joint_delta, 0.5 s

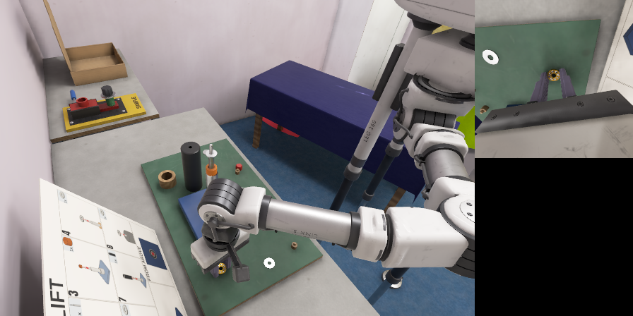R joints -41 96 95 93 84 84 34, 787 -51 25, 0 -1 -100, 100 8 0, 23. Torso joints 581. Base. Camera 939 193 606, -44 -60 -67, -83 56 4

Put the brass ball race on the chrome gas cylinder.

R502574427480424573507477 B500500500
